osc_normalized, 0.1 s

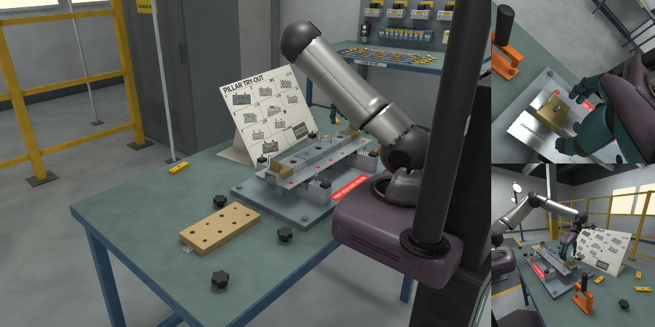R 387 -282 128, 1 0 -100, -99 -12 -1, 64, tips 15 7 124, 23 86 126, 6 86 126, -10 43 59, -21 39 54. Base. Camera -244 794 591, 64 -62 -45, -71 -71 -4

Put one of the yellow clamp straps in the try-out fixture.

[0.076, 0.137, -0.010, -0.001, -0.001, 0.214, 0.11, -0.006, 0.028, 0.002, 0.000, -0.019, 0.001, 0.000, -0.026, 0.002, 0.000, 0.000, 0.000, 0.000, 0.000, 0.000, 0.000, 0.000, 0.000]
